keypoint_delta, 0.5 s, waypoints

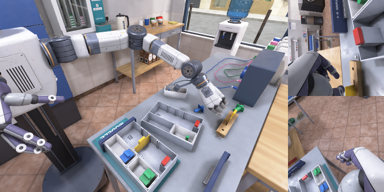R -218 253 223, 79 56 24, 3 36 -93, 96, tips 15 -12 123, 21 106 124, 4 106 125, -13 107 122, -28 104 102. L 326 444 448, 66 75 4, -3 -2 100, 7, tips 15 -31 124, 16 -63 125, 7 -43 74, -10 -40 66, -21 -39 59. Base. Camera 1424, 0 62 78, 100 1 0

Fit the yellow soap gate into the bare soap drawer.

R500500500 L590500470455493591490494593t500500500i500499500m500500499r500500500l500500499 B500500500
